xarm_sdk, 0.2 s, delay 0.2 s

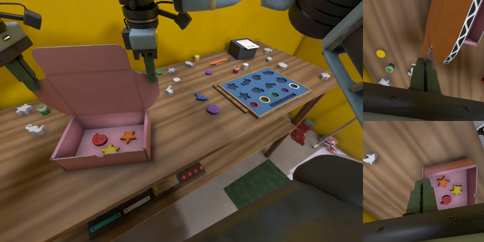R 571 -103 191, 1 0 -100, -95 30 0, 2. L 658 179 190, 0 0 -100, -95 30 0, 2. Base. Head -24 48. Camera 217 -32 405, 61 -27 -74, -41 -91 0
right.set_servo_cartesian([571.1, -102.8, 190.7, -179.7, 0.2, -107.7])
right.set_gripper_position(16)
left.set_servo_cartesian([657.6, 178.5, 190.5, -179.7, -0.1, -107.7])
left.set_gripper_position(16)
base.move(0.0, 0.0, 0.0)
head.move(-23.9, 48.0)

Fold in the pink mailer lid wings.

right.set_servo_cartesian([563.9, -99.5, 190.7, -179.8, 0.2, -116.7])
right.set_gripper_position(0)
left.set_servo_cartesian([650.5, 179.5, 190.5, -179.7, -0.1, -99.1])
left.set_gripper_position(3)
base.move(0.0, 0.1, 0.0)
